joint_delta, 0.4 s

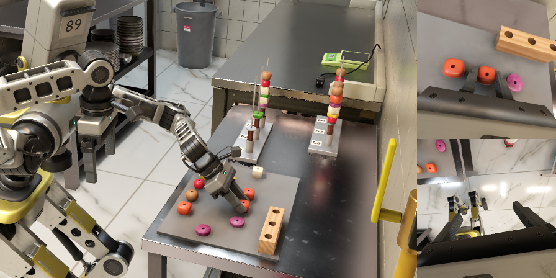R joints 7 129 27 114 -40 99 -144, 279 -292 276, 0 0 -100, 0 -100 0, 110. L joints 70 10 -74 87 -151 80 64, 582 -29 30, 70 -9 -71, -13 -99 0, 34. Torso joints 237. Base. Camera 603 -1158 812, -10 88 -46, 99 14 5

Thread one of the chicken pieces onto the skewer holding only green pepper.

L558522548545562567471498 B500500500
